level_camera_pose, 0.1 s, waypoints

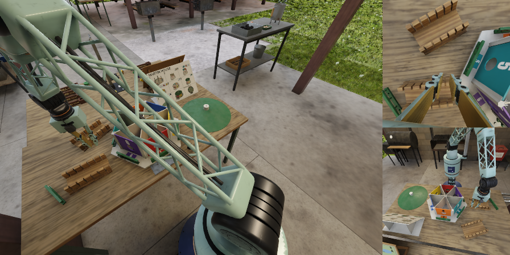R -595 718 521, 4 100 2, 92 -4 39, 23. Base. Camera 848, 0 74 67, 100 0 0
R351679380504600502592496539023 B500500500

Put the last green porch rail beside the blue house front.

R348680374503600501589497545023
